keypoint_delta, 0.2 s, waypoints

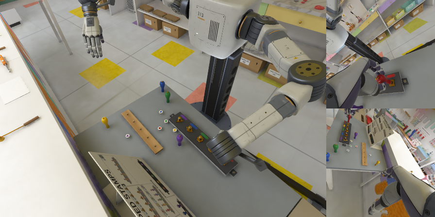R -327 525 826, 0 100 0, 7 0 -100, 96, tips 15 -12 123, 21 106 124, 4 106 125, -13 107 122, -28 104 102. L 211 679 333, 0 100 0, -56 0 -83, 20, tips 15 -30 124, 23 -64 125, 6 -65 125, -10 -43 56, -22 -42 51. Base. Camera 1638, -4 77 63, 100 5 0

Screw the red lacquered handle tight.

R500500500r500500500 L499501500511500512494500488t499491498i500503499m500506498r500500500l500500500 B500500500
